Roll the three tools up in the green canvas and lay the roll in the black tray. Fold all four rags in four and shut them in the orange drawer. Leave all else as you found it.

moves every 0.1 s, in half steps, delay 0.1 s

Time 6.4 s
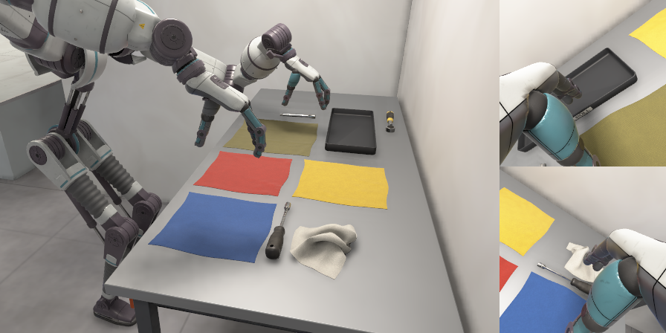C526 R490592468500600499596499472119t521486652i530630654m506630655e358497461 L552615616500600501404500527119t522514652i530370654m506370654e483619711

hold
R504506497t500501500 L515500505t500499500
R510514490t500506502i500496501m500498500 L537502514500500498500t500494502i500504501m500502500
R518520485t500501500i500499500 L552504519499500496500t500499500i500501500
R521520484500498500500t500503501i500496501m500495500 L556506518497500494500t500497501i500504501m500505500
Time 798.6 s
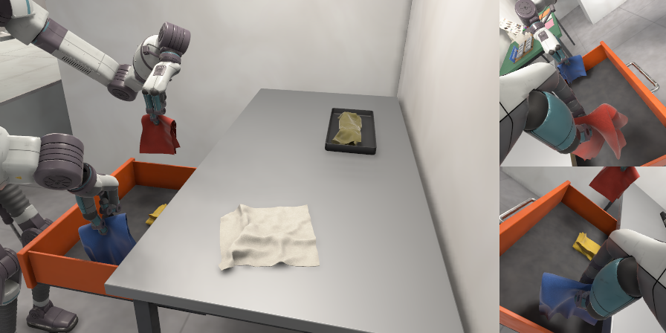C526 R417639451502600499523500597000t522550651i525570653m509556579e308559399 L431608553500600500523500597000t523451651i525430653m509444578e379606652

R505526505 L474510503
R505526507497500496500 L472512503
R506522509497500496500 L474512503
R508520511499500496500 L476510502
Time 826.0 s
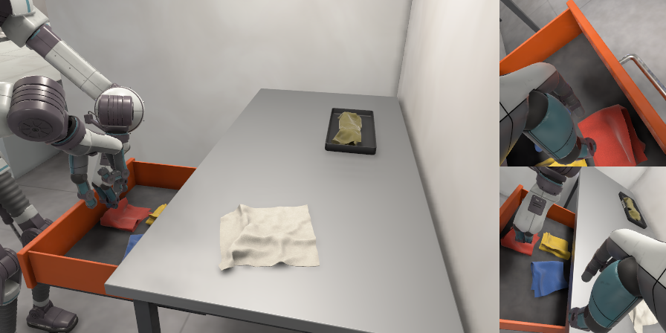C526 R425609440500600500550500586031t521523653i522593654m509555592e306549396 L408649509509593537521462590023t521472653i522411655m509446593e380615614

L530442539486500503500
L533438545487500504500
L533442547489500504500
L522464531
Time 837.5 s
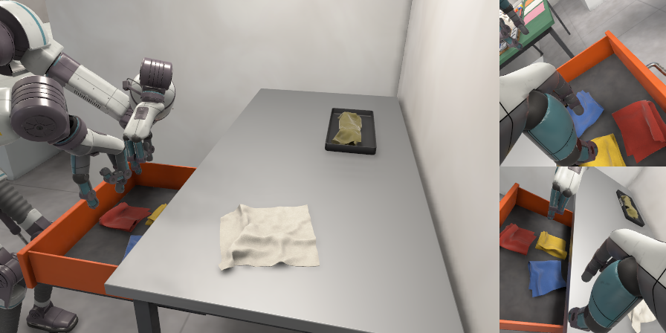C526 R427609439500600500554500584031t521523653i522593654m509555592e308570391 L426627517502600508519492598031t522477653i522406655m509446593e396633622

R551504489500518500500 L517488503496478499500i500499500
R550504487500518500500i500499500 L516486501496478499500
R550504487498518498500 L514486501496480499500
R548508487498520498500t500503500i500497500e526498507 L516486501495480497500
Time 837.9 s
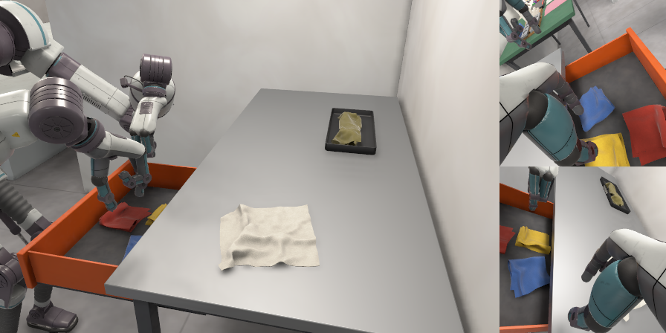C526 R438609437499600501564500577030t522524653i522592654m509555592e315571394 L430624518501600505503495600032t522478653i522406655m509446593e396633623

R549508489498518498500t500501500i500499500e528496509 L515486503495478497500t500501500
R549508489500518498500t500503500i500497500e528496509 L515486503496478499500
R551506489500518498500t500499500i499500500e528500511 L516484501494478499500i500499500
R548512487500518500500i500501500 L514486501494478499500t500501500
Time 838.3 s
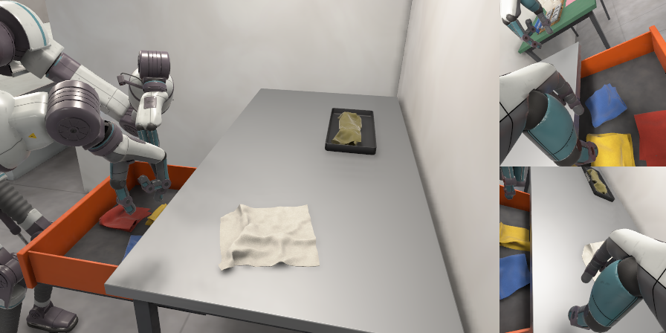C526 R448611434499600500573500568026t522526653i522590655m509555592e321570396 L433621518502600502488498599033t521479653i522406655m509446593e395634624

R549510489498518498500t500499500i500501500 L516484501495478497500
R549510489498518498500 L514488501496480499500
R549510489500518498500t500501500 L514486501496480499500t500501500i500499500
R549510489500518498500t500503500i500497500 L514486501496478499500
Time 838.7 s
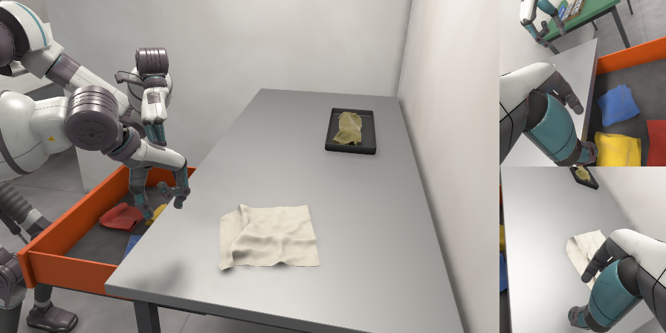C526 R458613432499600500582501558028t522525653i522591655m509555592e328571399 L436618518503600499473502596034t521479653i522405655m509446593e395634624

R549512489498518498500t500501500i500499500 L516486501495478497500t500501500
R548512487498518500500 L514486501495478497500
R549512489498516500500i500501500e538496519 L515486503496478499500t500501500
R549514489498514498500e538496519 L517486503496480499500
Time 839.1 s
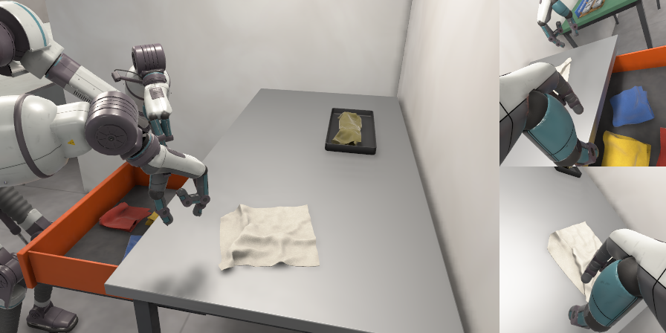C526 R468615429499600500588501547026t522526653i522590655m509555592e335572402 L439615518505600496458505590035t521480653i522404655m509446593e394635624

R549518491498514498500e538500521 L516486501496480499500t500501500i499499500
R549522489500514500500e537504524 L514484501496478499500
R549522491500514498500 L514484501495478497500i500499500
R549524489498514498500 L514486501495478497500
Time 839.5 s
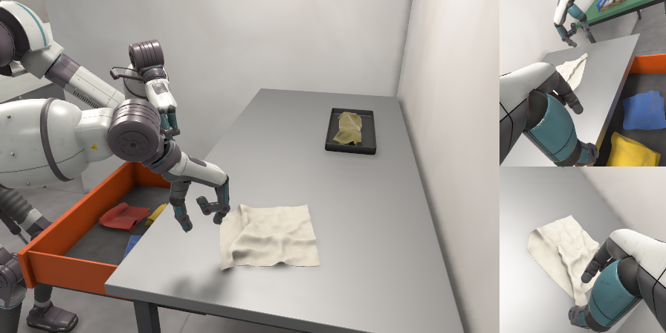C526 R479619427498600500592501538026t522526653i522590655m509555592e344572407 L443612519506600494444508583036t521481653i521403655m509446593e394635622

R547526491498514500500 L514486501496478499500t500501500i500499500
R547526491498514500500 L516486501496478499500
R549528491498514500500 L516486501496480499500t500501500
R549528491498514498500 L514486501498480498500t500501500
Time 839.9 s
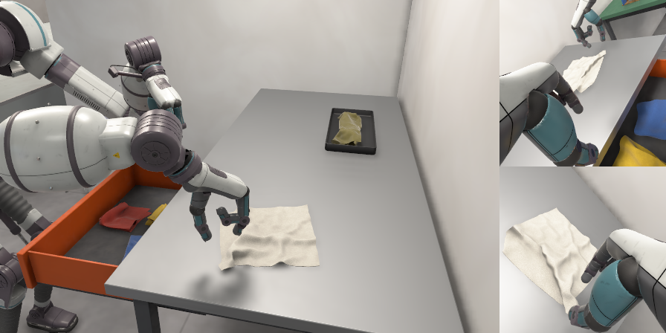C526 R489624425498600500596502529026t522526653i522590655m509555592e352573413 L446609519508599492432512573037t521481653i521403655m509446593e395635621

R545526492498512498500 L513486502497480496500
R528518495 L508492501498486498500
hold
hold
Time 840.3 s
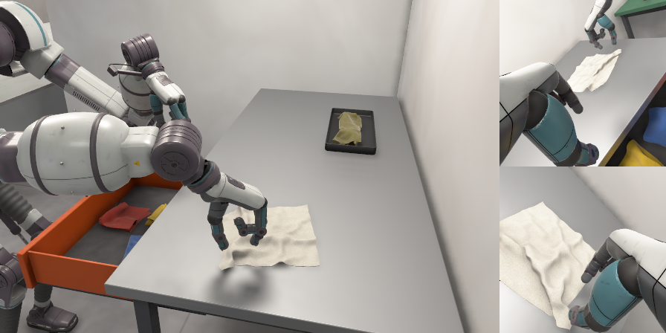C526 R496628424498600500597502522026t522526653i522590655m509555592e360575420 L449607519510599491424513564037t521482653i521402655m509446593e395635619

hold
R500500500500502500500
hold
R500506500500500500500t500499500i500501500
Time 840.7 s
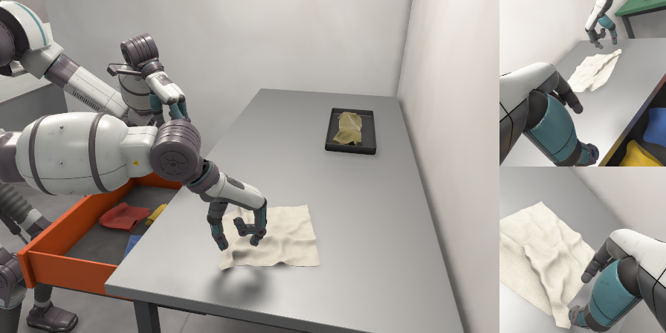C526 R496628424498600500598502521026t522526653i522590655m509555592e360575420 L448607519510599491424514564037t521482653i521402655m509446593e395635619

R500516500500498500500e498500500
R500524502500498500500t500498500
R500524502500498500500
R501522504500498500500i500501500
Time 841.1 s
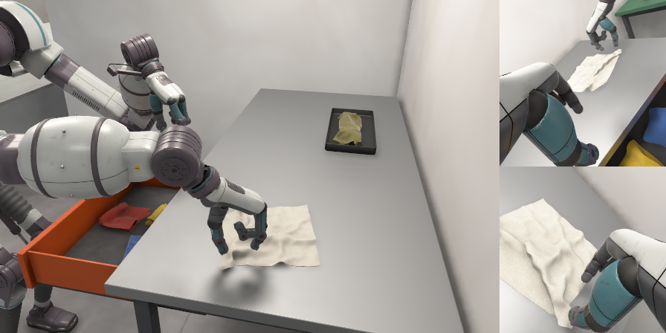C526 R496631424498600499597502522028t522525653i522591655m509555592e360575420 L448607519510599491424514564037t521482653i521402655m509446593e395635619

R500522502500496500500
R500520502t500499500i500502500
R500518502500498500500
R500516500
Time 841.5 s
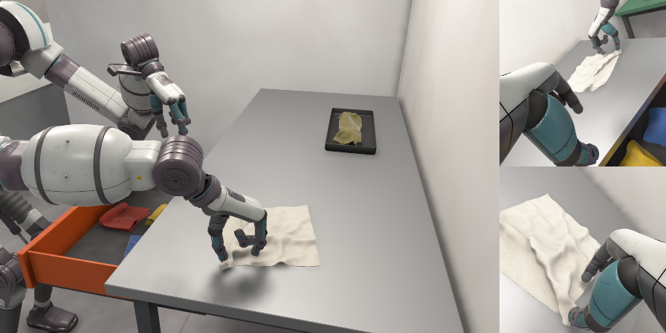C526 R496636424498600499597502524030t521524653i522593655m509555592e360577421 L449607519510599491424514564037t521482653i521402655m509446593e395635619

R500518500
R500518500
R500516500
R500512500
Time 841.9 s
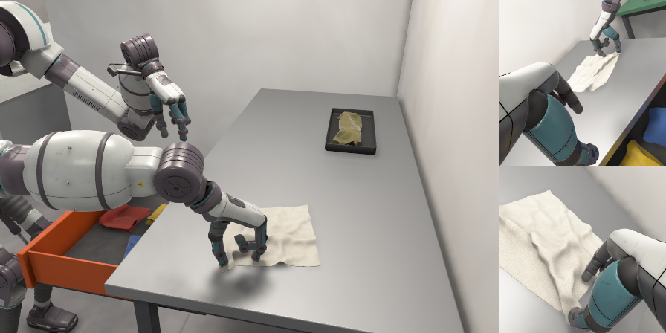C526 R496639424498600499597502525030t521523653i522593655m509555592e360579422 L449607519510599491424514564037t521482653i521402655m509446593e395635619

R500512500i499500500
Rt500497500i499502500
R498512498500502502500i499503500
R498512498500504502500t500496500i499505500
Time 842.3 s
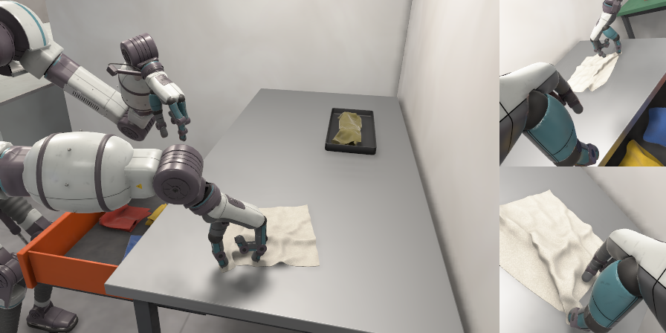C526 R496639425499600500597501525031t521522653i522593654m509555592e360580422 L448607519510599491424514564037t521482653i521402655m509446593e395635619

R496512499498504502500i499506500
R496512499498504502500t500497500i499507500
R494512499498504502500t500496501i499508501
R494512499500504502500i500507501
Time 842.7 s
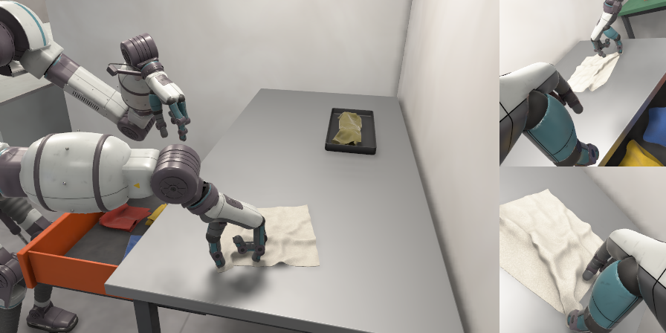C526 R496640425499600500598501522036t521519653i521597654m509555592e359580421 L448607519510599491424514564037t521482653i521402655m509446593e395635619

R494512499501504504500t501494500i500509500
R492512499501504504500t501496500
R492512499498506502500t500494500i500508500
R492512499t500495500
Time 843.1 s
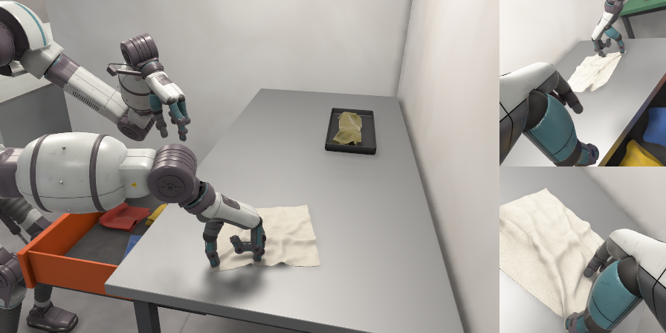C526 R494640425499600500598501519046t522513653i521605654m509555592e357580419 L448607519510599491424514564037t521482653i521402655m509446593e395635619

R492512501498504502500t500493499i500506500
R492512499501504504500t501493499i501506500
R494510499501504504500t500493499i501506500
R494510499501504504500i501506500
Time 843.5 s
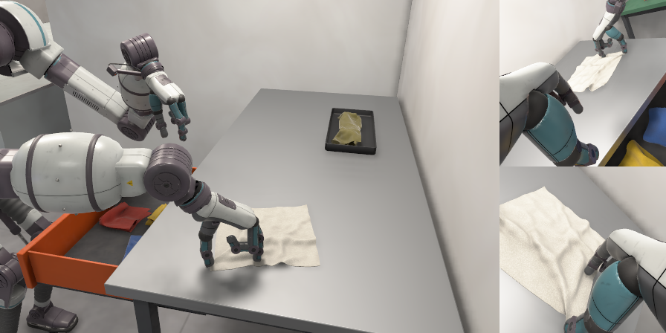C526 R492640425499600500599501516055t522507653i521610654m509555592e355580417 L448607519510599491424514564037t521482653i521402655m509446593e395635619

R494510501498504502500t500499501i501504500
R496510501498504502500t500499501i501504500
R498510500501504504500
R498510500501504504500i501501500
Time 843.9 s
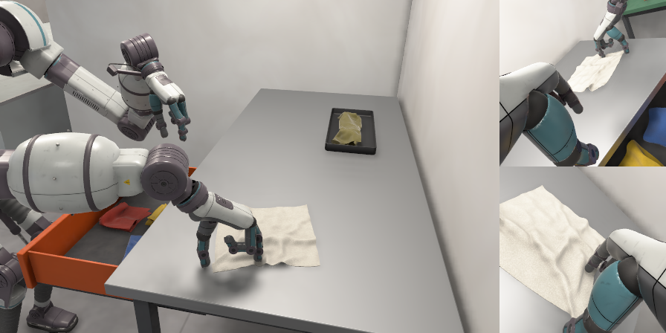C526 R492640425500600499599500513061t521504653i522616654m509555592e353580416 L448607519510599491424514564037t521482653i521402655m509446593e395635619

Rt500503500i500496501
Rt500509500i500489501m500500498
R500508498t501515500i501483501m500499496
R500508498t501514500i501482501e504492501
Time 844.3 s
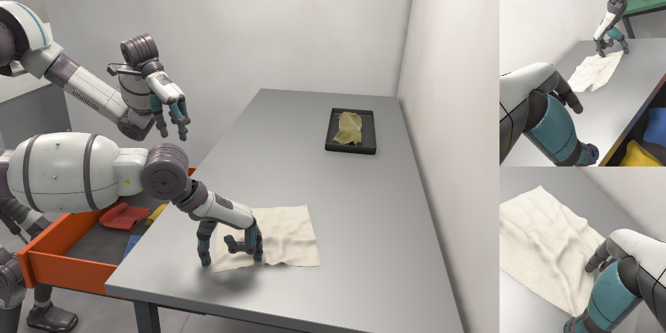C526 R492640425500600500599500512055t521508653i521613655m509555591e353580416 L448607519510599491424514564037t521482653i521402655m509446593e395635619

R500506498t500508500i501489500m500500496
R498500500t500498500i500498500m500500496
R498492502t499497500m500500496
R501480504t499498500i499500500m500500499
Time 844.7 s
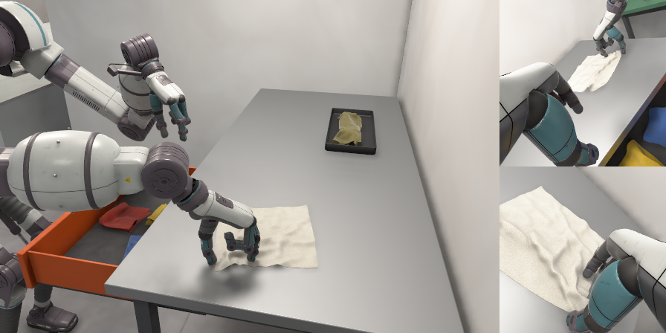C526 R491639425499600500599501512041t522517654i522602655m509554586e353579416 L449607519510599491424514564037t521482653i521402655m509446593e395635619

R501470506m500500503
R501464508t500494500i500503500m500501508
R502460510t500491500i500507500m500500507
R503466508t500489500i500510500
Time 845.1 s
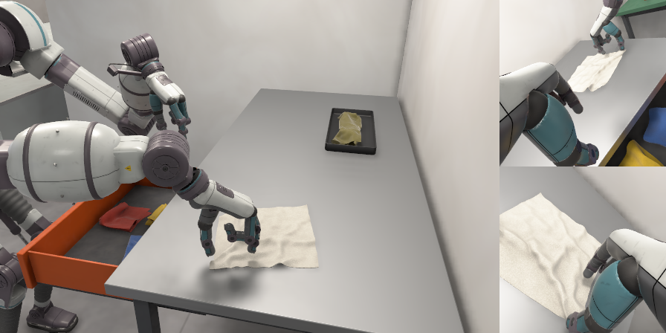C526 R492633427498600500599502512046t521513654i521604655m509554591e354577415 L449607519510599491424514564037t521482653i521402655m509446593e395635619

hold
R500498500
hold
hold
R509502525500494500500 L498500511499498496500t500501500i500499500
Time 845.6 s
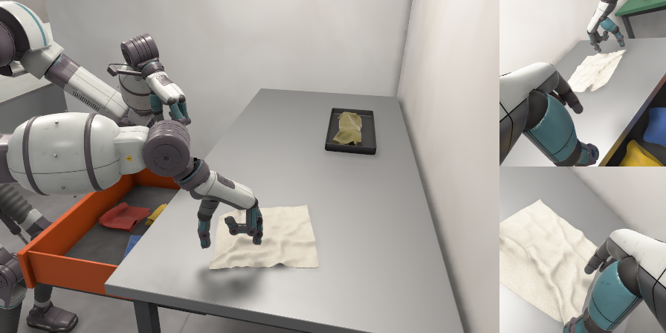C526 R492630427498600500599502512059t521504654i521612655m509554593e354575415 L449607519510599491424514564037t521482653i521402655m509446593e395635619

R517504550500488500500 L497502519497496494500
R522506563500486500500e531500525 L496504525495496495500i500498500
R521504559500486500500 L498504525495494497500t500501500
R518504554500486500500 L496502523497494494500
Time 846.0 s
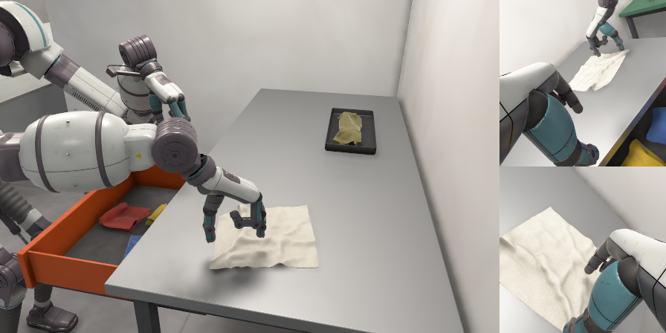C526 R495630435498600500598502518059t521504654i521612655m509554593e358575419 L448607522513599489424517562039t522483653i521401655m509446593e393636622

R515508548500486500500 L496504521497494494500t500502500i500499500
R515510540500486500500 L496502521497496494500
R513510536500486500500 L498502521497496494500i500499500
R512510532500486500500 L496504521497494494500
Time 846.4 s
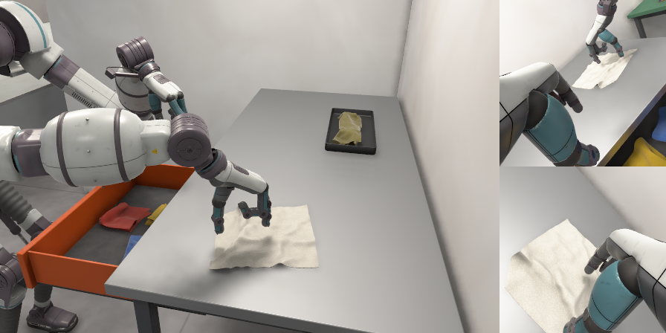C526 R498632445498600499596502528059t521504654i521612655m509554593e363576424 L448607527517598487422522559041t522484653i521400655m509446593e390639626

R509510527500486500500 L495504519495494495500t500501500i500499500
R507512517500486500500 L495504519495494497500i500499500
R504512509500486500500 L495504517497494496500i500498500
R503516504500490500500 L495504517497494494500
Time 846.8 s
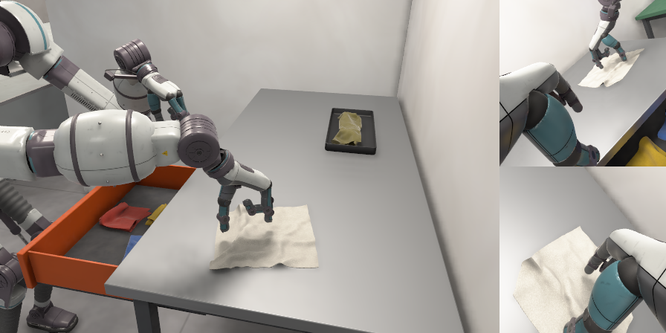C526 R500634451498600499593502538059t521504654i521612655m509554593e366578428 L447608531521597485420526555042t522485653i521399655m509446593e386641631

R500518500 L495504515497496494500t499502500
R498522500e498504500 L495504515497496494500
R500522500 L496502513497494494500t500502500i500499500
R500520500 L494504511497494494500
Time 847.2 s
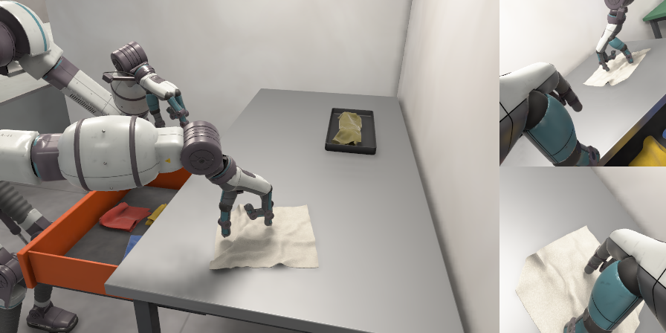C526 R500638452498600499591503542059t521504654i521612655m509554593e367580429 L446609534526595484420530551044t521486653i521398655m509446593e383644634

R500516500 L494504509495496495500
R500510500 L493504507
L495506505498498498500i500499500
R498510500 L497506505500498498500
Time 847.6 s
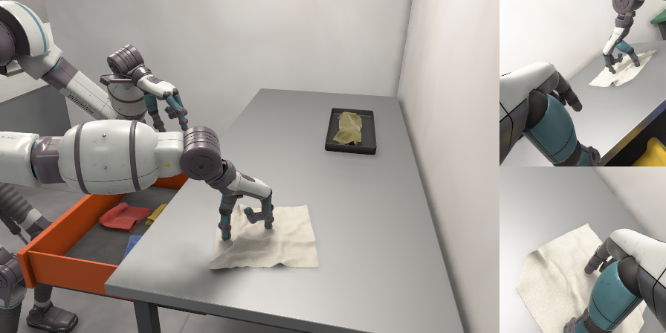C526 R500640452499600499591502542059t521504654i521612655m509554593e367581429 L445609536529594482419534548045t521487653i521397655m509446593e379646637

R494508503500498502500i501500499 L497506507500500498500t500501500
R491508506498496502500 L495504507500500498500
R487508508498496502500 L495504507500500498500
R486506511498496502500 L495504505497500496500
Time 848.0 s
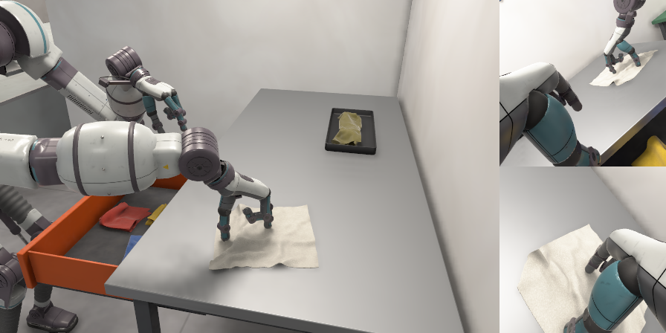C526 R500640452499600499590501543059t521504653i521614654m509554593e366581428 L444610537531593482419536547046t521488653i521396655m509446593e377647638

R482506511500496502500t501500500i501498501 L495504505t500501500i500499500
R482506511500496502500i501497501 L493504505500500498500
R480506512498494502500 L495504507500500498500
R480508512498494502500 L495506505
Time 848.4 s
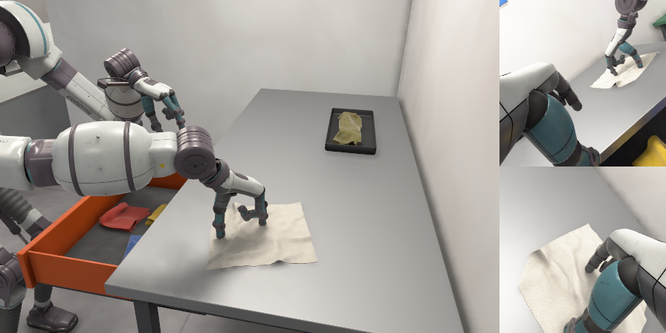C526 R497640455499600499589501545059t521504653i521614654m509554593e363582426 L442611538533592481420538547047t521488653i521396655m509446593e375648640

R478508514500492502500i501497501 L495504505498500498500i500499500
R477508516501492504500 L495504505497500496500
R475508517501490504500i501497501 L495504505
R473508519499490504500e488498488 L495506505500500498500
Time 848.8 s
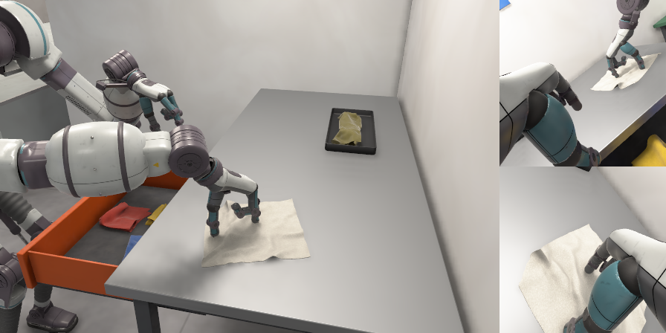C526 R493640457500600499587501549059t521504653i521613655m509554593e361583423 L441611540534592479421540546048t521489653i521395655m509446593e372649643

R471508518498490502500i501496500e489496486 L495504505500500498500t500501500
R469508520498490502500 L495504505500500498500
R467508522501490504500 L495504505498500498500
R466508523501492504500 L495506505498500498500
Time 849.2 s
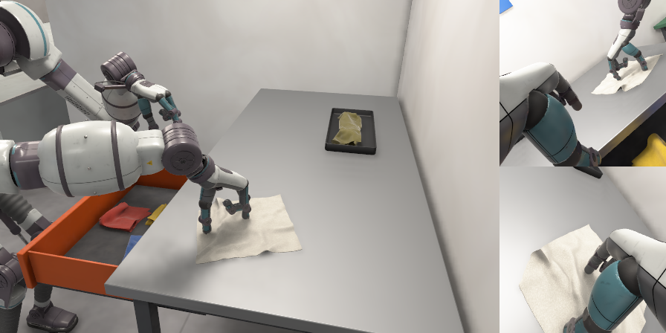C526 R487640461500600499584500555058t521504653i521611655m509554593e357583420 L440612541536591479422541546048t521489653i521395655m509446593e370650644

R466508525499492504500 L495506505500500498500t500501500i500499500
R466508525499490504500 L494504503499500496500
R466508525499490504500i501499501 L494506503
R466508525501490504500 L494506503498500498500
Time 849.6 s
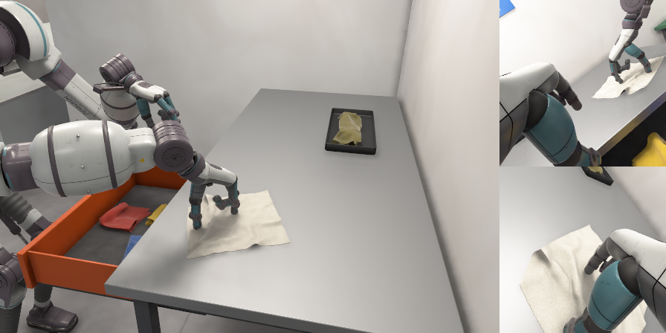C526 R481640466500600499580501560058t521504653i521611654m509554593e354584417 L439613542537590478422543546049t521490653i521394655m509446593e368651646

R466508525501490504500 L494506503t500501500i500499500
R466508523498490502500e488496488 L494506503500500498500
R467508522498492502500 L496504503499500496500
R467508522499492504500 L494504503
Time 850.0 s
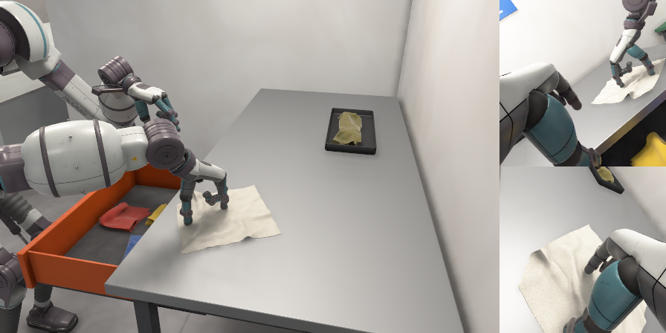C526 R474640471500600499576501565059t522504653i521612655m509554593e350584414 L437614542538589477423545545050t521490653i521394655m509446593e365653648

R469508522499490504500i502498500 L494506503498500498500t500501500
R471508520499490504500 L495506505
R473508519499490504500 L496506503500500498500
R477508516498490502500i501498500 L496504503499500496500
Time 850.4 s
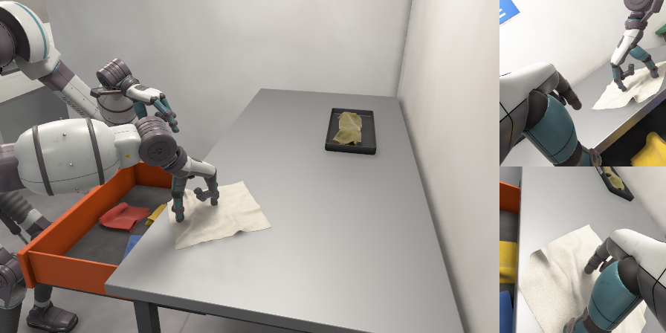C526 R468640475500600499572501569059t522504653i522612655m509554593e347584412 L436615543540589476424547545051t521491653i521393655m509446593e363654649

R479508516498490502500 L496506503t500501500i500499500
R480506514499492504500 L494506503498500498500
R480506514499494504500i500499500 L494506501498500498500
R482508511498496502500 L494506501
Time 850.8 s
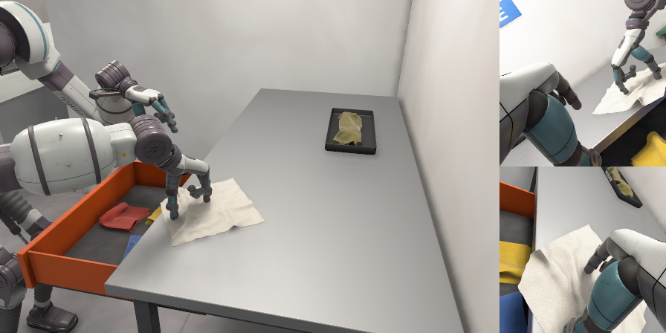C526 R464640479500600499568501573058t522504653i522612654m509554593e346585412 L435616544542588475425548545052t521491654i521393655m509446593e360654651

R484508511498496502500 L494506503500500498500
R483506509498494502500
R485506509
R487506508498496502500
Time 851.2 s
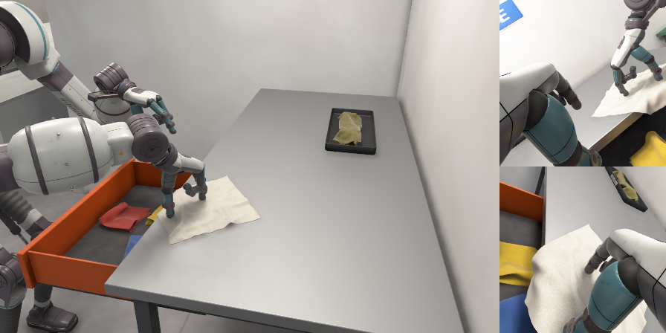C526 R460640481500600499566501575059t522504653i521612654m509554593e345585411 L434617544543587475425550544052t521492654i521393655m509446593e358655652

R487506508499496504500
hold
R496506503498498502500
R498506500i501499501e502494500
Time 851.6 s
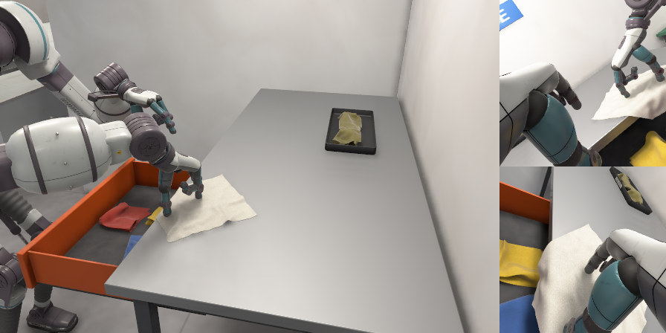C526 R458640482499600499564501577059t522504653i521612654m509554593e344585410 L434617544543587475425550544052t521492654i521393655m509446593e358655652

Re502494500
hold
hold
hold
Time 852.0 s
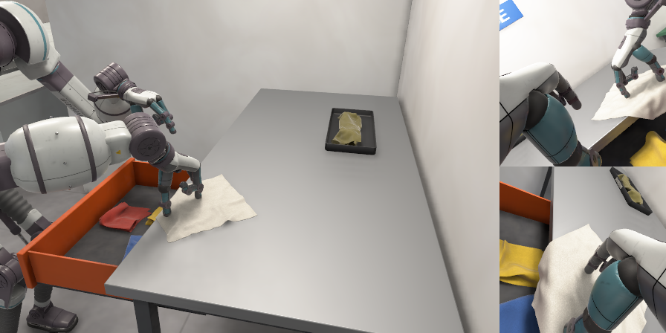C526 R458640482500600499564501577059t522504653i521612655m509554593e344585410 L434617544543587475425550544052t521492654i521393655m509446593e358655652

hold
hold
Le501496506
Le517478527
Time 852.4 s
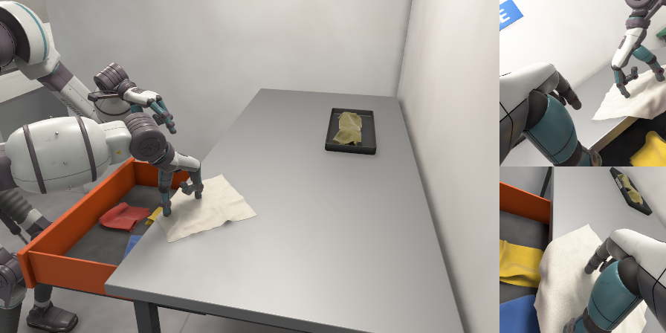C526 R458640482500600499564501577059t522504653i521612655m509554593e344585410 L434617544543587475425550544052t521492654i521393655m509446593e358655652

Le534456551
L500500500e541444560
Ri501499500 Le541440560
Le541438556
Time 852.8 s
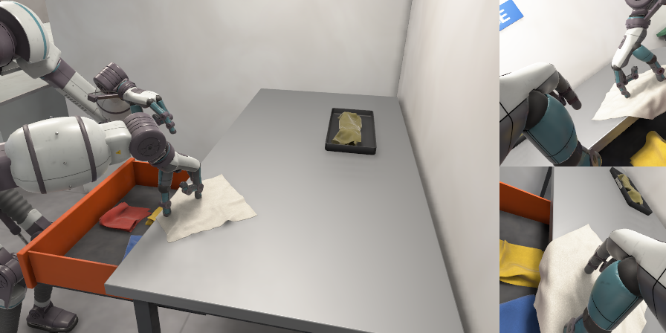C526 R458640482500600499564501577059t522504653i521612655m509554593e344585410 L434617544543587475425550544052t521492654i521393655m509446593e363648660

Le540436552
Le537434548
Le537434544
L502502500e536434540
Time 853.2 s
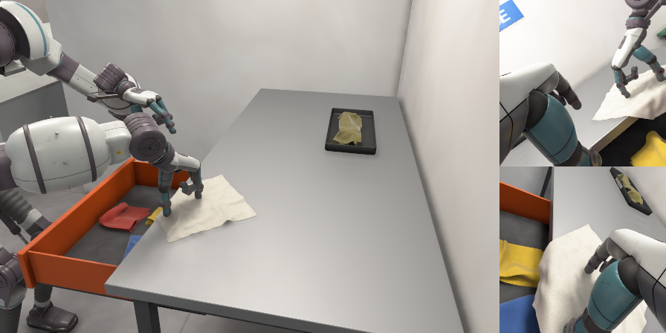C526 R458640482500600499564501577059t522504653i521612655m509554593e344585410 L434617544543587475425550544052t521492654i521393655m509446593e371635671

L500502498e533436535
Le532434531
Ri500499500 Le532434529
Le529436525
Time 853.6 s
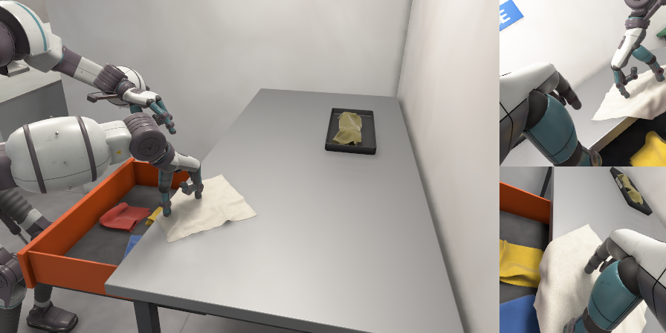C526 R458640482500600499564501577059t522504653i522612655m509554593e344585410 L434617544543587475425550544052t521492654i521393655m509446593e378622678

Le526438522
Le526438520
Le526440518
Le523442516
